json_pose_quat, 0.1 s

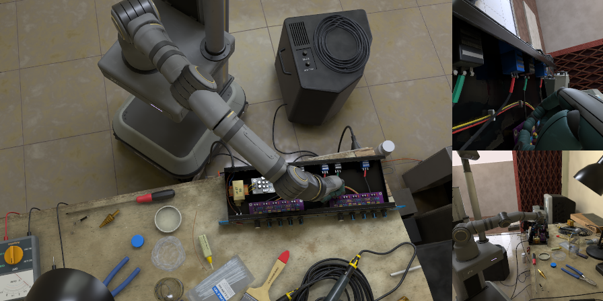R 130 664 708, 14 41 -90, -90 43 5, 0, tips 15 32 90, 16 46 92, 6 36 60. Camera 464 552 1806, -25 -17 -95, -56 83 0
{"arm": {"position": [0.130, 0.664, 0.708], "rotation": [0.175, -0.516, 0.826, 0.141], "gripper": 0.000, "thumb": [0.015, 0.032, 0.090], "index": [0.016, 0.046, 0.092], "middle": [0.006, 0.036, 0.060]}}

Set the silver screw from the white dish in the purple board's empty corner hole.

{"arm": {"position": [0.130, 0.663, 0.706], "thumb": [0.015, 0.033, 0.089], "index": [0.016, 0.045, 0.091], "middle": [0.006, 0.036, 0.061]}}
